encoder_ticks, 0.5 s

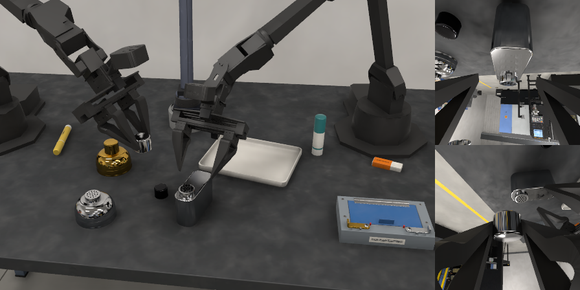R joints 50 12 93 14 38 -25, 381 -42 176, 28 56 -78, -91 41 -3, 31. L joints 69 17 107 -62 38 93, 337 47 88, 68 -27 -68, 37 93 0, 66. Camera 1107 123 602, -86 -4 -52, -4 100 -2
2614,2181,3103,2210,2484,1768,31,2838,2244,3268,1339,2476,3109,66

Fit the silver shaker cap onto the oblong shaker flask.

2587,2197,3024,2348,2611,1528,26,2838,2298,3292,1257,2449,3222,66
